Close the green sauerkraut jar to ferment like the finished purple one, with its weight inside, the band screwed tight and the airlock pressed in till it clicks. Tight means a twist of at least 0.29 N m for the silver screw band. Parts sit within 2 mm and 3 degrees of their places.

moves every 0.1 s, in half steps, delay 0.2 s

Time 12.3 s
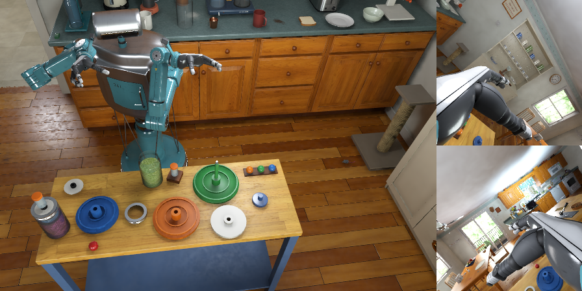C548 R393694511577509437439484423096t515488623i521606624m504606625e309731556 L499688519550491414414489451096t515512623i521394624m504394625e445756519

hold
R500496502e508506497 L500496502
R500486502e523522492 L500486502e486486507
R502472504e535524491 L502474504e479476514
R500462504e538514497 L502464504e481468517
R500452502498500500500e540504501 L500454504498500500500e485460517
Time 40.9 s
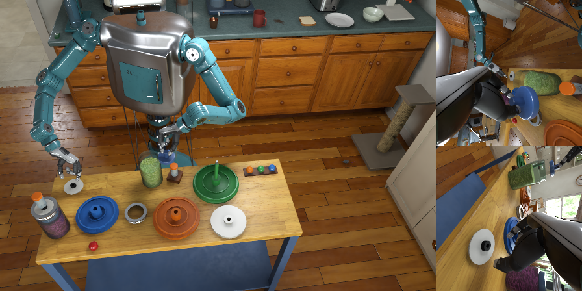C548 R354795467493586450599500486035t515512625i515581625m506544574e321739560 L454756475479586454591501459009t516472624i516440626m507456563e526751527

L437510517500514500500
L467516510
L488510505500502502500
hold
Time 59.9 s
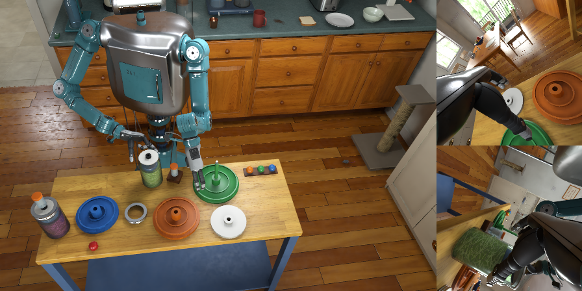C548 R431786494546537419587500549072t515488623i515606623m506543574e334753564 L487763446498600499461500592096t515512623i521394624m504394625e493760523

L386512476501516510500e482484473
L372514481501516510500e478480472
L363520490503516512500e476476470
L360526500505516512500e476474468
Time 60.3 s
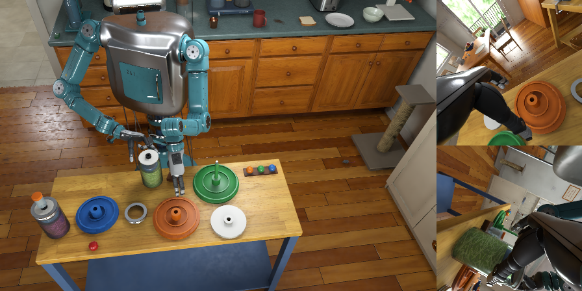C548 R431786494546537419587500549072t515488623i515606623m506543574e334753564 L464765441492600501470497595096t515512623i521394624m504394625e489756517

L364532508507514508500e475472466
L375540515508510505500e475468466
L389548520508506503500e476464468
L409554521508502499500e476464470
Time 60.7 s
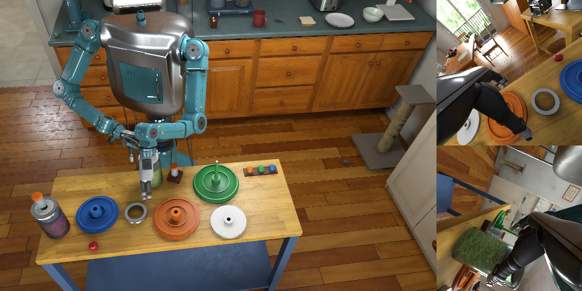C548 R431786494546537419587500549072t515488623i515606623m506543574e334753564 L435771441487599506481491598096t515512623i521394624m504394625e484750509

L433558519508496495500e478464472
L455560511506492494500e480462471
L478556502501488492500e482462475
L499552492499482492500e484464477
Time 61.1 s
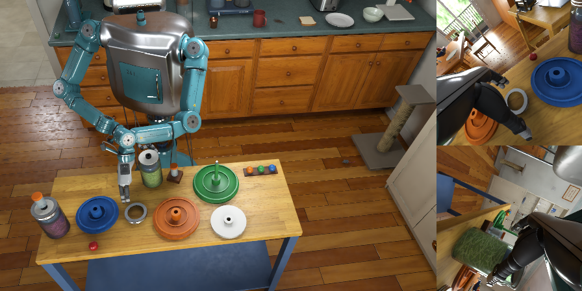C548 R431786494546537419587500549072t515488623i515606623m506543574e334753564 L417784446489599512480486597096t515512623i521394624m504394625e478741503

L515544483497480492500e486466479
L526534474493480490500e489468481
L532524468491480491500e489470485
L536516465489480493500e491474487
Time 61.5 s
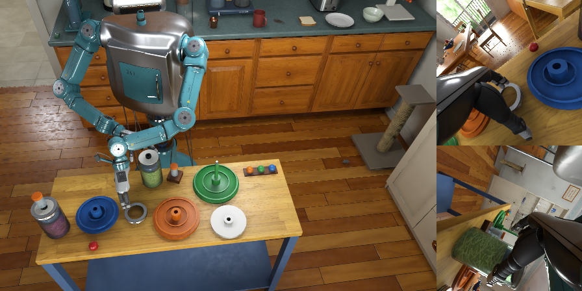C548 R431786494546537419587500549072t515488623i515606623m506543574e334753564 L418794443495599510467489594096t515512623i521394624m504394625e475734498

L534510467490482495500e495478490
L528504474492486497500e495484492
L521500480494490496500e498488496
L513500487e498492496
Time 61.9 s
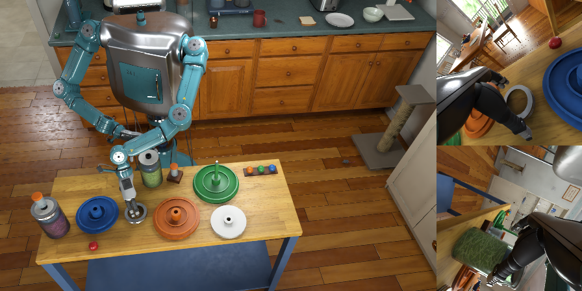C548 R431786494546537419587500549072t515488623i515606623m506543574e334753564 L425798436499600502453497588096t515512623i521394624m504394625e473729496

hold
hold
hold
hold
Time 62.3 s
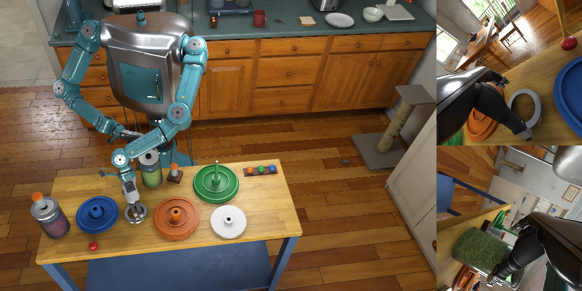C548 R431786494546537419587500549072t515488623i515606623m506543574e334753564 L428798433500600500450500587096t515512623i521394624m504394625e473728496

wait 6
L502514502
L502528502498498500500
L502538502
L500540500
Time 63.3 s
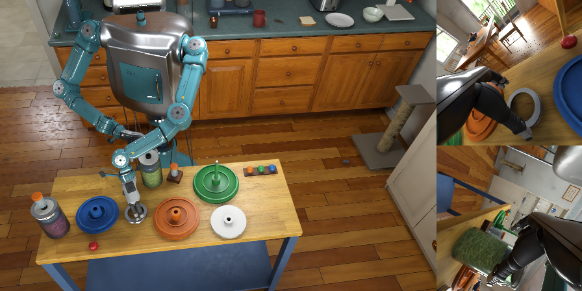C548 R431786494546537419587500549072t515488623i515606623m506543574e334753564 L428801434500600500450500587096t515512623i521394624m504394625e472729496

L500536500
L500528500
L500516502
L500506500
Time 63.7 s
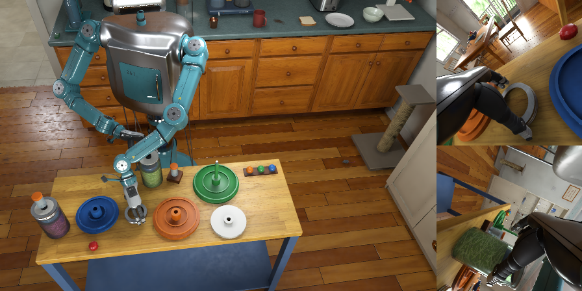C548 R431786494546537419587500549072t515488623i515606623m506543574e334753564 L428808434500600500450500586096t515512623i521394624m504394625e468733499

hold
L500500500
hold
hold
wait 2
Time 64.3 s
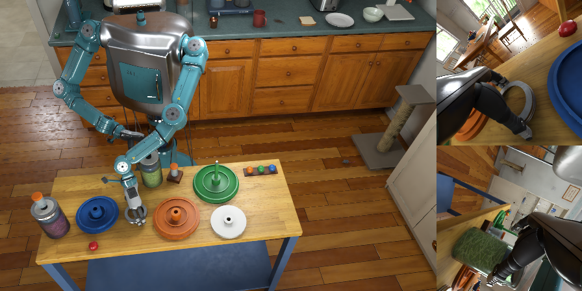C548 R431786494546537419587500549072t515488623i515606623m506543574e334753564 L428809434500600499450501586096t515512623i521394624m504394625e468733500

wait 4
Ri501500500m499500505
Ri503500500m499505523
Ri505500501m498528544
Ri505500501m498552543
Rm497551526
Rm501534507
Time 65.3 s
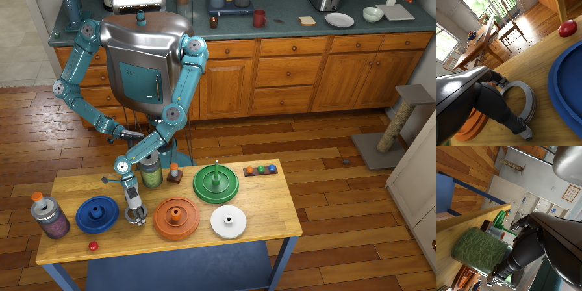C548 R431786494546537419587500549084t515488623i520606624m503569619e334753564 L428809434500600499450501586096t515512623i521394624m504394625e468733500

Rm501517500
hold
R502500498i500501500 Lt500496501i500506501m500503500
R507506487 Lt500490501i500512501m500509500
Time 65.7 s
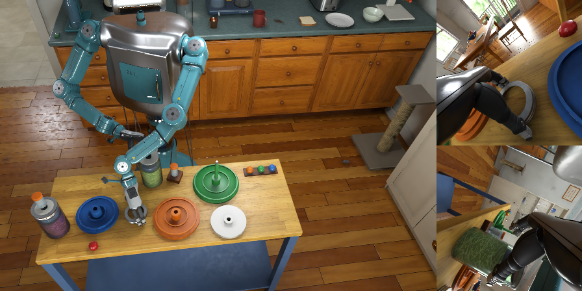C548 R431786494546537419587500549096t515488623i521605624m504605625e334753564 L428809434500600499450501586096t515512623i521394624m504394625e468733500

R514512475502498500500m500501500 Lt500487501i500515501m500512500
R519516464 Li500509500m500512500
R521518462 Lt500499502i500502501m500499500
R521518462 Lt500493502i500506501m500499500
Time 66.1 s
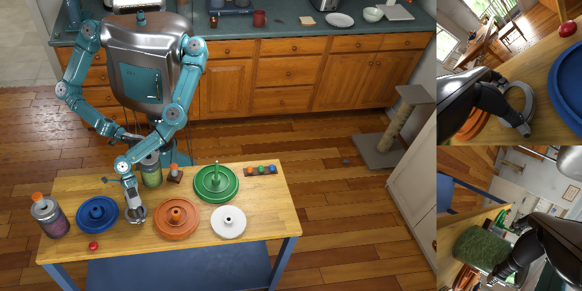C548 R433788489547538420586500550096t515488623i521606624m504606625e339755561 L428809434500600499450500586089t515508624i521403625m504404625e468733500

R521518462 L500498500t500486503i499511502m500502501
R520516466 L500478500t500482503i499513501m500505500
R516514473 L500456502
R509508485 L505432514i500514501m500505500
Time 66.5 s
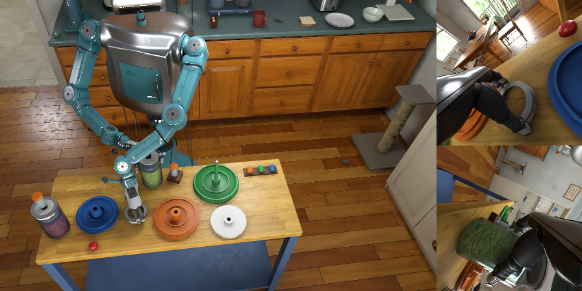C548 R438792481547538420586500550096t515488623i521606624m504606625e348757557 L428807434500600499450501586087t515506625i521404625m504403626e469732499

L508416529502502500500e564468471
L511406535e562462473
L511406539502502500500e553464478
L511406539e545464483
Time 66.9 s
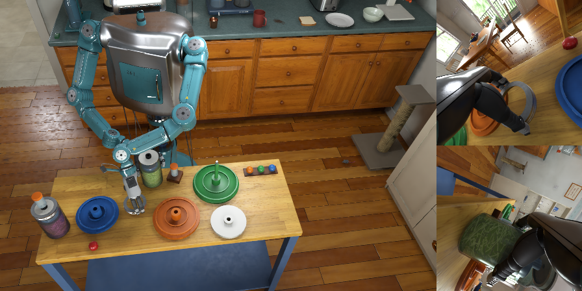C548 R439793479547538420586500550096t515488623i521606624m504606625e351757556 L430790439500600499451501587087t515506625i522404625m504404625e481726494

L511408539502502498500
L511406537
L511406539502502500500
L511412545502504500500e525460490
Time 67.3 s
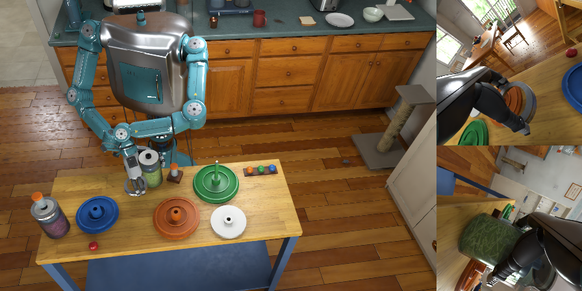C548 R439793479547538420586500550096t515488623i521606624m504606625e351757556 L432770447500600499452501588087t515506625i522404625m504404625e490719491

L514422555e525446488
L519454571500504500500e525442490
L524490586502504500500e530454496
R500500498 L525520590502504498500e522460496
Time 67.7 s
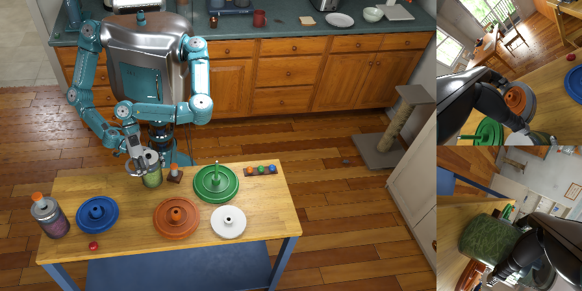C548 R439793479547538420586500550096t515488623i521606624m504606625e351757556 L435754460499600498454501589087t515506625i522404625m504404625e496709488

L522536583502504498500e512468497
L516540559t502484502i499514501e504480498
R500500500 L510534533502502500500e500484498
L505520514
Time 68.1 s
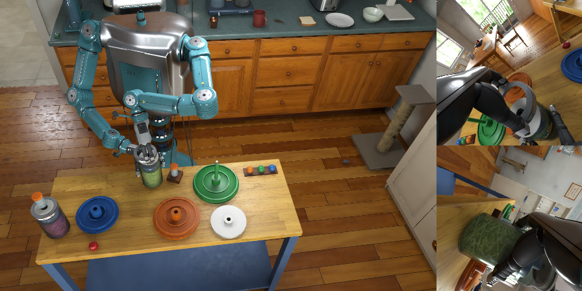C548 R439793479547538420586500550096t515488623i521606624m504606625e351757556 L439760476500600499457501590086t515506625i522404625m504404625e499702488

L500506502502500500500
hold
hold
L500510500
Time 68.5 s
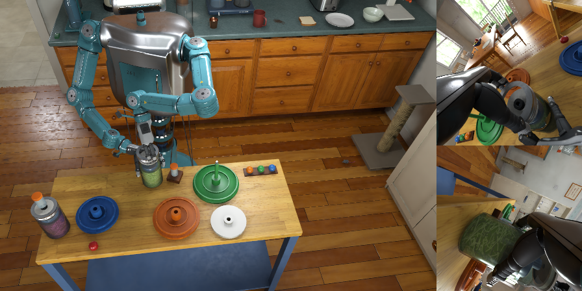C548 R439793479546538420586500550096t515488623i521606624m504606625e351757556 L440763478500600499457500590086t516505625i521404625m504404626e499701488

L500518500e496498500
L500522498e492492499
L500522498e494494498
L500522500t500485502e498500498
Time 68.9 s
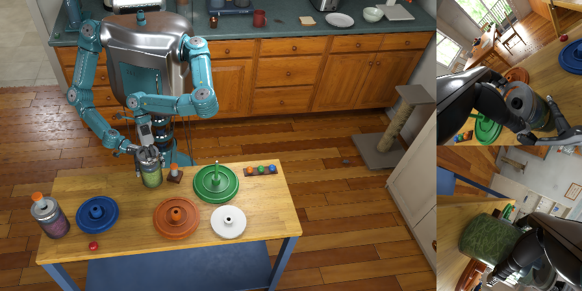C548 R439793479547538420586500550096t515488623i521606624m504606625e351757556 L440766478500600499457500590086t516505625i521404625m504404626e498701488

L500516500e496506500
L500510500
hold
hold
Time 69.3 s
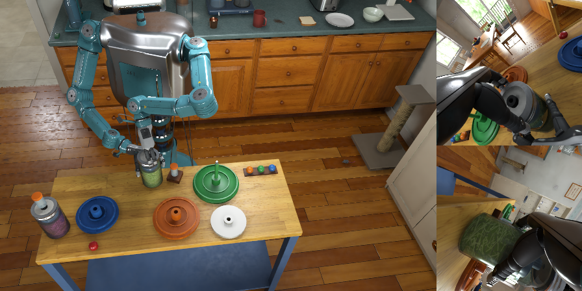C548 R439793479546538420586500550096t515488623i521606624m504606625e351757556 L440769478500600499457500590086t516505625i521404625m504404626e498702488

Rt500502501i500493501m500497500 Lt500481503i499516501m501505500
Rt500504501i500491501m500495500 L500502502500504500500t500476503i499520501m501507500
Rt500505501i500493501m500495500 L500502502500522500500t500475503
Rt500501500i500499500m500495500 L500502500502546500500
Rm500495500 L500502500502570500500i499521501e559476510
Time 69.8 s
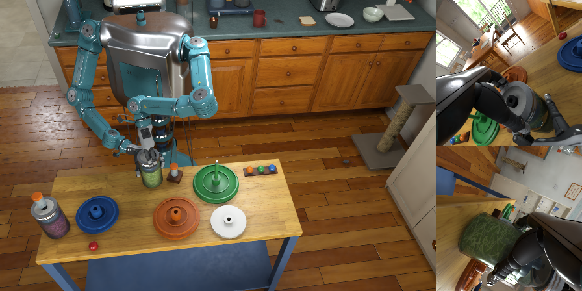C548 R439793479546538420587500550096t515488623i521600625m504602625e351757556 L440769478500600499463501593086t515505625i521404625m504404625e499701488

Rm500499500 L500502500500588500500
Rt500513504i500492502m500498500 L500502500500596500500e582472524
Rt500524505i500485502m500495500 L500502500500596500500
Rt500532505i499480502m500491500 L500504500502598502500
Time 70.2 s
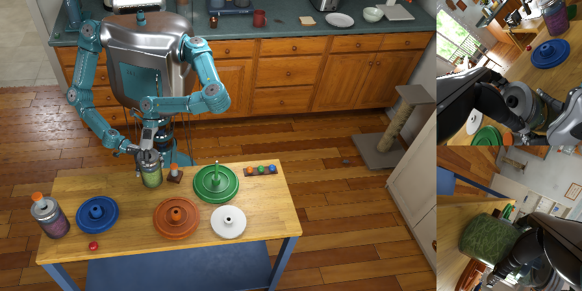C548 R439793479546538420587500550096t515488623i521599625m504600625e351757556 L440769478500600500523500597086t515506625i521405625m504405626e513696491

Rt500527504i499479502m500490501 L500504500502598502500e556470528
Rt500524503m500489501 L500504502500594500500
Re502500500 L500504504502588500500e488432503
Rm500490500 L500504502502566502500
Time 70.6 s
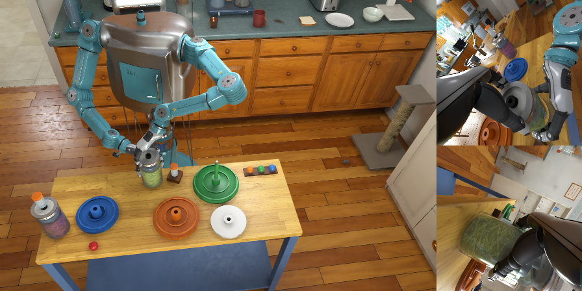C548 R439793479547538420586500550090t515494625i521598625m504599626e351757556 L439770478501600500581500558086t515506625i521405625m504405625e524689497

L500502500500540502500
L502502500500528500500e453448493
L502502498500524498500e466468495
L500502496500522498500
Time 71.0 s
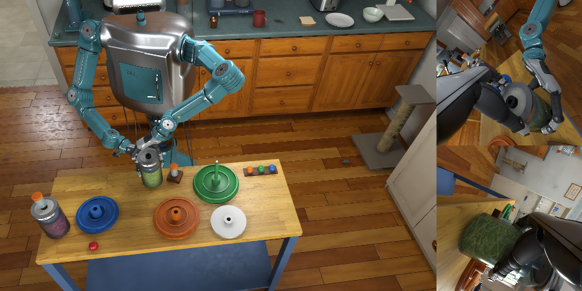C548 R439793479547538420586500550089t515494625i521598625m504599626e351757556 L439770478499600500597501525086t514506625i521405625m504405625e517676496

L500502498500522500500
Rt499524503i500479502 L500502500500524500500
L500502500502526500500e532560502
L500504500502542500500e528582502
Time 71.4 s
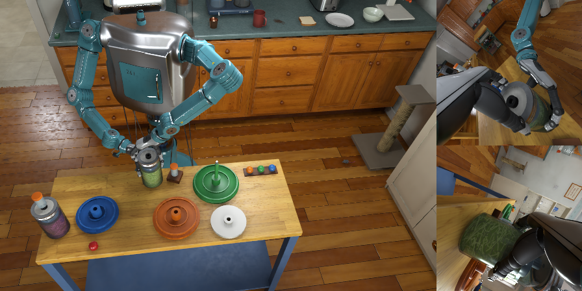C548 R439793479547538420586500550089t515494625i521598625m504599626e351757556 L439770478500600499600500508086t516506625i521405625m504405626e519681496

L500504500500564500500
L502502500500578500500
L500504500500588500500
Rt498523503 L500504500502588500500
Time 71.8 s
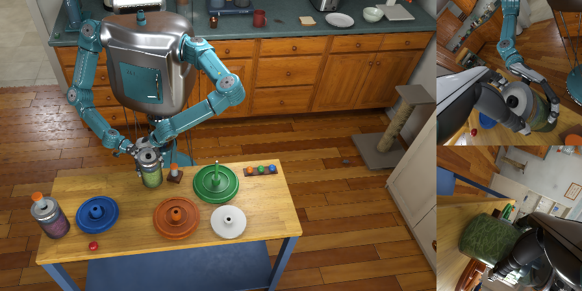C548 R439793479547538420587500550089t515494625i521598625m504599626e351757556 L439770478500600500594500466086t516506625i521405626m504405626e521695495

L500502500502574500500
L500502500500552500500
L500502500500526500500
hold
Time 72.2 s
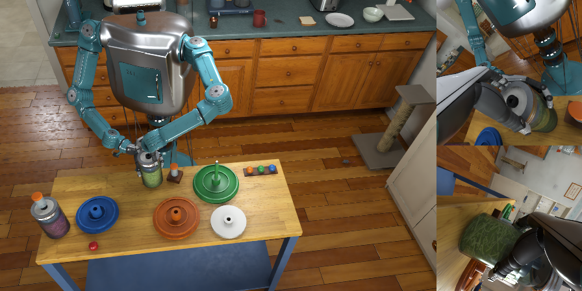C548 R439793479547538420587499550090t515494625i521598625m504599626e351757556 L439770478499600500563501423086t516506625i521405626m504405626e510700491

hold
Lt499479503i500517501m500505501
Lt500491502i500507501m500502500
Lt500501500i500499500m500499500
hold
Lt500501500i499498500m500498500
Lt500501500i499498500m500498500e500492500
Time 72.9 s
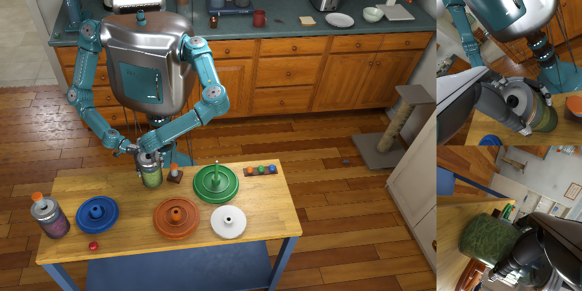C548 R439793479547538420587499550090t515494625i521598626m504599626e351757556 L439770478500600500561500420090t516509624i521404625m504404626e509701490

Rt497523502m501490500 L500502500498500500500t500501500i500496500m500495500
L500500500t499502500i500492499m500491500
L502500500500492500500
L502500500500482500500t499502499
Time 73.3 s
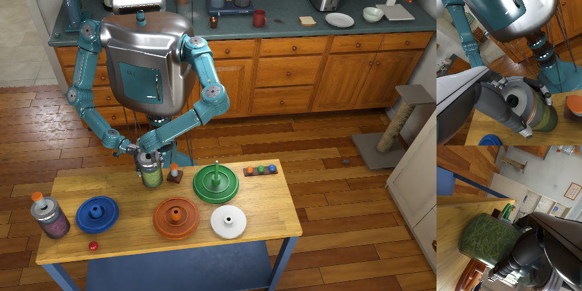C548 R439793479547538420587499550089t515494625i521598626m504598626e351757556 L439770478500600499561500420096t516511624i521398625m504399626e509700490

L500500500500466500500
L500500500500446500500
L500500500500422500500e554478520
L502500498500408500500
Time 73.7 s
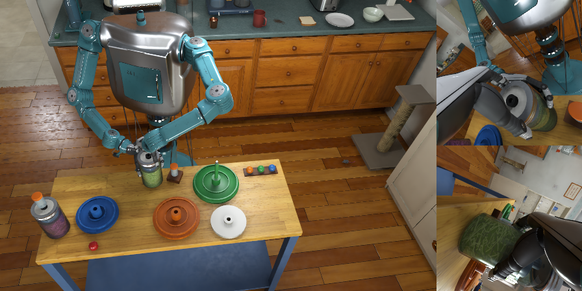C548 R439793479547538420586499550089t515494625i521597626m505598626e351757556 L439770478500600499579499439096t516512623i521394624m504394626e515699492

L502498500500420502500
L500498500500438502500
L500500500500448500500e502456504
L500500500500450500500
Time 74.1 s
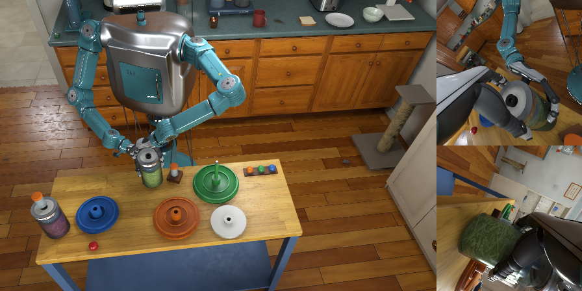C548 R439793479547538420586499550089t515494625i521597626m505598626e351757556 L440770478500600499600499492096t516513623i521394624m504394626e524692496

L500500502502452500500e504484506
L500500502502452500500e521524509
L502500500500448500500e529552512
L500498498498448500500e527560512
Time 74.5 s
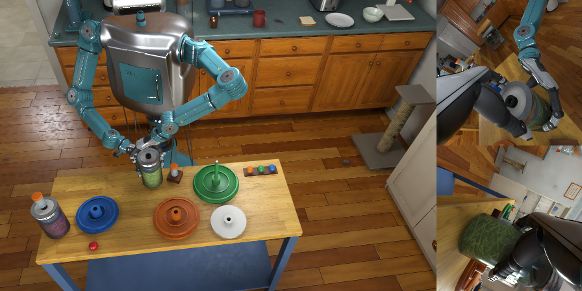C548 R439793479547538420586499550089t515494625i521597626m505598626e351757556 L440770478501600500596499528096t516513623i521394624m504394626e525689497

L500500498500436500500e513564507
L500502498500414500500
L502500498498398500500
L500498498498392502500
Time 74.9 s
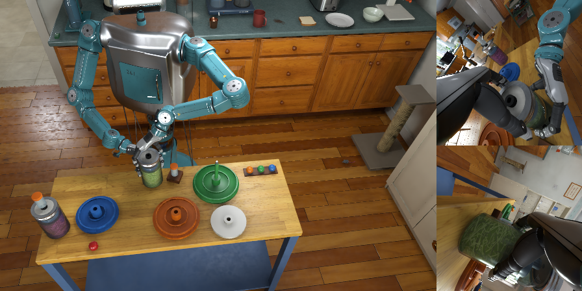C548 R439793479547538420586499550089t515494625i521597626m505598626e351757556 L440770478501600501570498571096t516513623i521394624m504394626e527702498

L498500500498404500500e426530469
L498500500498424498500
L500500500500450498500e449502482
Rt497522503 L500502502500478498500
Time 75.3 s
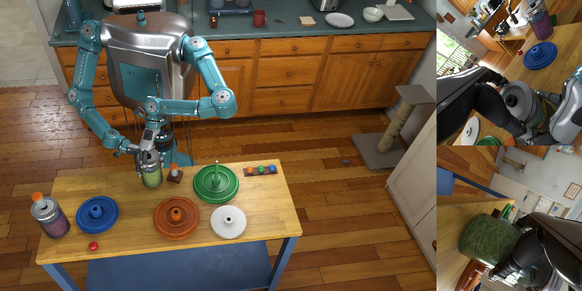C548 R439793479547538420586499550089t515494625i521597626m505598626e351757556 L440770478500600500508500600096t516513623i521394624m504394626e514709493

hold
hold
hold
hold
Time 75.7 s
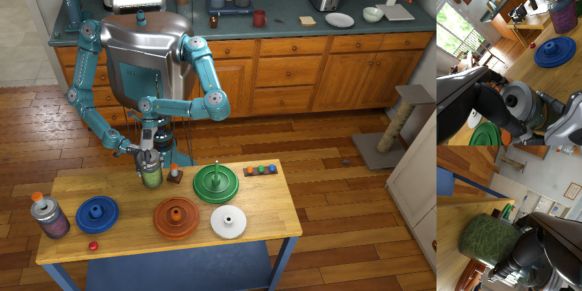C548 R439793479547538420587499550089t515493625i521597626m505598626e351757556 L440770478501600500498500600096t516513623i521394624m504394626e510708491

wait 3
Lt500489502i500508502m500504500
L500500502t500484501i500513501m500509499
Rt497521503 Lt500483501i500514500m500511499
L498500500500504500500t499500501i501500500m500511500
L498498498500524500500t499495501i500503501m500501500
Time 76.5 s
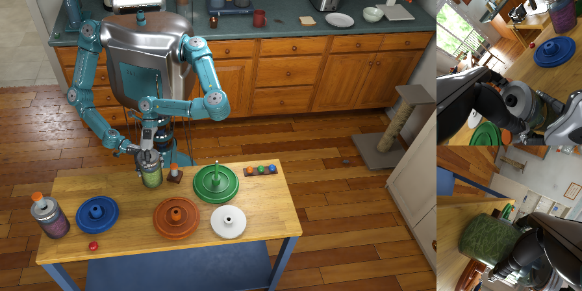C548 R439793479547538420587499550090t515493625i521597626m505598626e351757556 L440770478501600500498500600086t516503624i521402625m504402625e510708491

L500498500500550500500t500489501i500506501
L500500502500576502500t501482501i500509501m501501500e568474523
L500500500500596500500t501482501i500510501m501504500
L500500500502606500500t501484501
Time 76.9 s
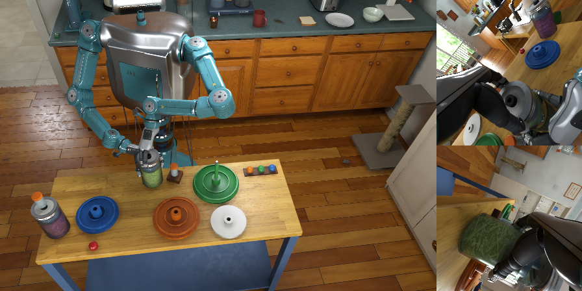C548 R439793479547538420587499550090t515493624i521597626m505598626e351757556 L440770478501600500532500595086t515503624i521402625m504402625e519705494

L500500500502606500500e544450521
L500500500500586502500i499511502
L498500500500566502500e498454498
L498500500502556502500
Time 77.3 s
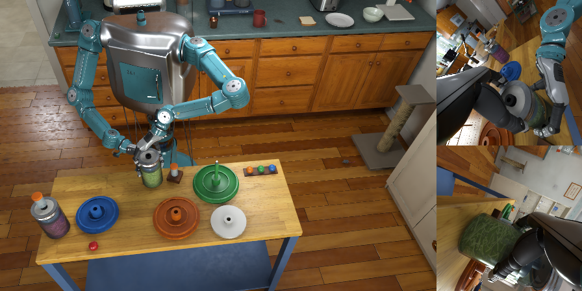C548 R439793479547538420587499550090t515493624i521597626m505598626e351757556 L440770478501600499587499549085t515502624i521402625m504402625e528696499

L498500498500554500500
L498500498500556500500e487508493
L498500500500556500500e496544496
L498500500500558500500e498556498
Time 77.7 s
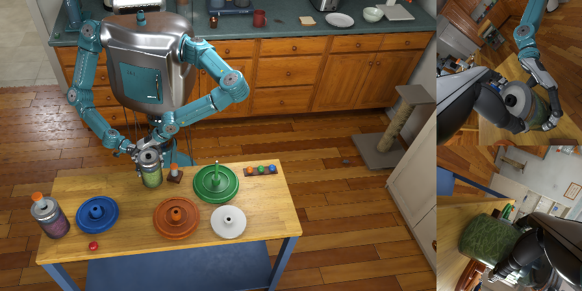C548 R439793479547538420587499550090t515493624i521597626m505598626e351757556 L440771478500600499600500509085t516503624i521402625m504402625e526691497

L498500500500566498500e483558493
L500500502500586498500
L500500502502602500500
L498500502502608500500
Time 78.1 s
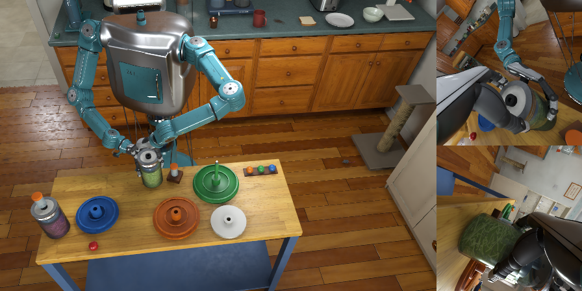C548 R439793479547538420587499550090t515493624i521597626m505598626e351757556 L440771478500600499591499459085t516503624i521402625m504402625e522703495

L498500502500602498500e410510471
L500500502500582498500
L500498502500558498500
Rt499521503m500491501 L500498502500530498500
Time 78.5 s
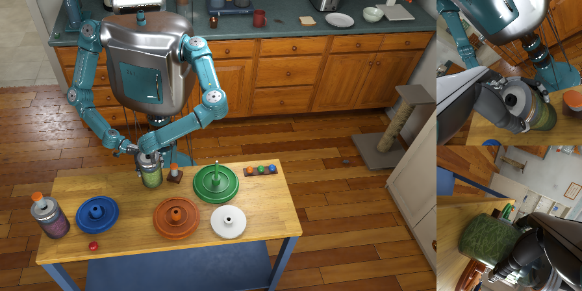C548 R439793479547538420587499550090t515493624i521597626m505598626e351757556 L440771478499600500542500409085t517503624i521402625m504402625e505706490

hold
hold
Lt499486501i500509501
Lt499494501i500503501m500501501
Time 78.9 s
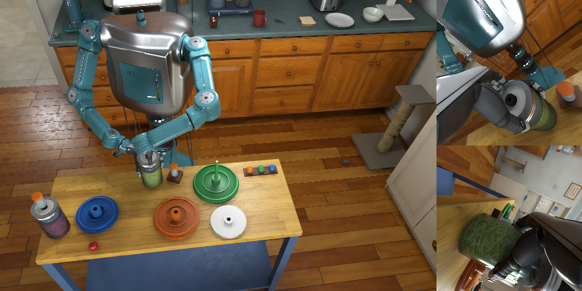C548 R439793479547538420586499550089t515493625i521597626m504598626e351757556 L440771478499600500530500405086t517503624i521402625m504402625e502706489

Lt500501500i500499500m500499500
Lt500501500i500499500m500499500
L500500502t500501500i500498500m500498499
Lt500501500i500498500m500497500
L500500500500492500500t500504500i500496500m500495500
L500500500500482500500t499508498i500495499m500493500
L502500500500468500500t499506499m500495500e531492506
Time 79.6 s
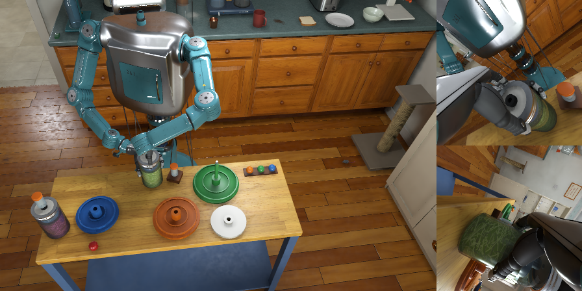C548 R439793479547538420586499550089t515493625i521597626m504598626e351757556 L440771478500600500532500405094t516508624i521398625m504398625e502706489

L500500500500454500500t499503499
L500500500500432500500
L500500500500414500500t500499500
L502500500500408500500e576486528
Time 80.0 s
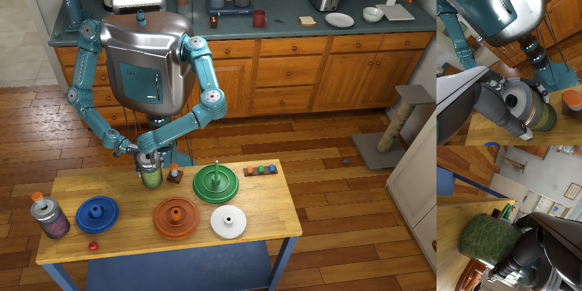C548 R439793479547538420586499550089t515493625i521597626m504598626e351757556 L439771478500600499563499422096t515513623i521394624m504394625e511705491

L502500500500408502500
L500500500500414502500
L500500500500422502500e537470517
L500500500500428500500
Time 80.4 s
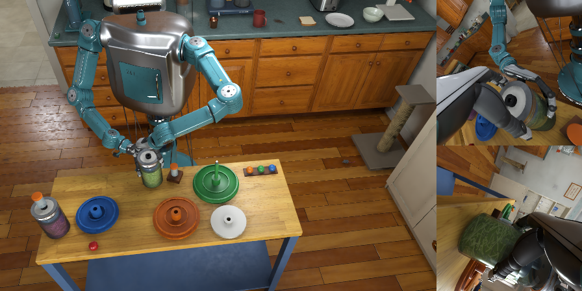C548 R439793479547538420586499550089t515493625i521597626m504598626e351757556 L440771478501600500598499479096t515512623i521394624m504394625e525702497

L500500502500432500500e523502514
L498500502500434502500e523540518
L500500500500426500500e517558517
L500500498500416500500
